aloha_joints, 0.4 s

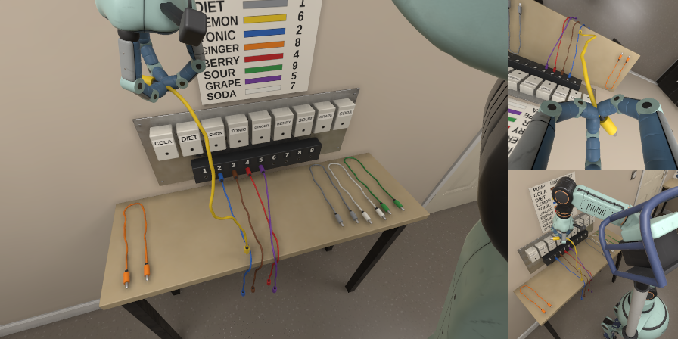R joints -35 3 62 -9 98 -51, 385 215 1367, 19 4 -98, 10 99 6, 0, tips 0 0 131, 10 8 131, -9 5 131. Torso joints 262. Base. Camera 52 187 1515, 69 -20 -69, -28 -96 0
[-0.618, 0.047, 1.077, -0.162, 1.707, -0.896, 0.00, 0.000, 0.000, 0.131, 0.010, 0.008, 0.131, -0.009, 0.005, 0.131, 0.262, 0.000, 0.000, 0.000]

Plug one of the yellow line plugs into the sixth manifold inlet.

[-0.363, -0.082, 1.162, -0.105, 1.766, -0.691, 0.10, 0.000, 0.017, 0.115, -0.013, -0.007, 0.109, 0.013, -0.007, 0.110, 0.262, 0.000, 0.000, 0.000]
